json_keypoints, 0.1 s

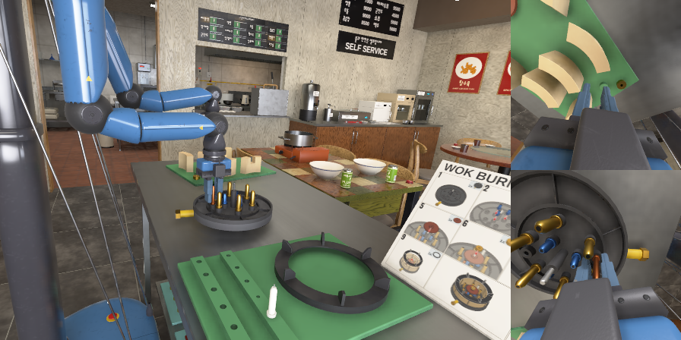R 386 -179 889, 0 0 -100, -99 -10 0, 22. L 514 221 962, 0 0 -100, -64 -77 0, 23. Base. Camera 92 -998 1226, 45 85 -27, 89 -45 7
{"right": {"points": [385.9, -178.2, 1008.7, 406.8, -176.4, 888.7, 365.3, -180.7, 888.7]}, "left": {"points": [514.2, 221.1, 1082.0, 500.6, 205.0, 962.0, 528.0, 237.6, 962.1]}, "base": [0.0, 0.0, 0.000]}

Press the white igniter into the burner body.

{"right": {"points": [386.7, -179.1, 1031.4, 407.3, -177.3, 911.4, 365.8, -181.6, 911.4]}, "left": {"points": [514.5, 221.0, 1081.9, 500.8, 205.0, 961.9, 528.2, 237.6, 962.0]}, "base": [0.0, -0.1, 0.000]}
